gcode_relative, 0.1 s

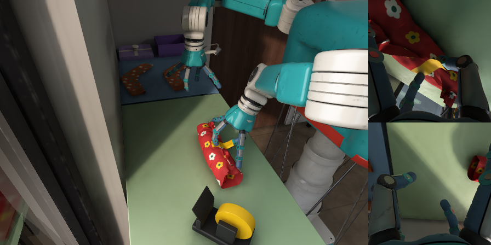R 402 -268 127, 1 1 -100, 65 76 1, 60, tips 0 -37 123, 96 0 108, 0 37 123, -96 0 109. L 381 -23 56, 41 -2 -91, -91 2 -41, 32, tips 0 24 123, 96 0 108, 0 -21 123, -95 0 109. Camera 628 428 528, -21 -76 -62, -96 27 1

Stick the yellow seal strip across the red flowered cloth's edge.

T1 G91 G1 X0.0 Y0.0 Z0.0 A0.0 B0.0 C0.0 S59.8
T2 G91 G1 X-0.3 Y-0.6 Z-1.1 A-0.2 B2.2 C-0.5 S9.6
T2 M100 (thumb) 0.0 -5.4 -1.9
T2 M100 (index) -2.0 0.0 3.0
T2 M100 (middle) 0.0 7.2 -4.1
T2 M100 (ring) 2.0 0.0 3.0
